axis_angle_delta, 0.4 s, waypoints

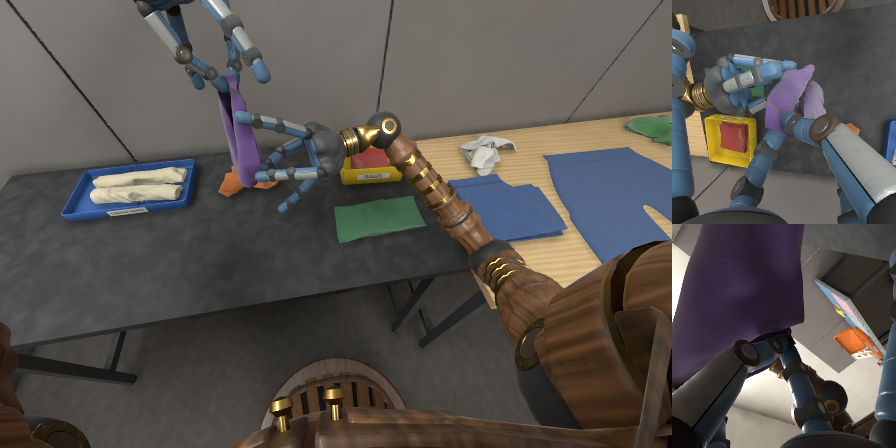R 540 67 264, -22 97 -10, -98 -22 0, 0, tips 0 -8 181, 131 0 169, 0 7 182, -129 0 171. L 602 97 430, -26 -22 -94, -65 76 0, 0, tips 0 8 180, 119 0 176, -1 -11 180, -118 0 176. Base. Head -10 54. Camera 109 -12 648, 58 -10 -81, -17 -99 0

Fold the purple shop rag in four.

right position: 0.0 -0.2 0.1; rotation: -0.88 0.19 -0.43 0.6; thumb: 0.0 1.7 -1.0; index: -1.2 0.0 0.7; middle: 0.0 -2.6 -1.4; ring: 0.6 0.0 0.3
left position: 0.0 0.1 0.0; thumb: 0.0 -1.0 -0.5; index: 0.0 0.0 0.1; middle: 0.1 1.2 -0.7; ring: 0.0 0.0 0.0
base: 0.0 0.0 0.0
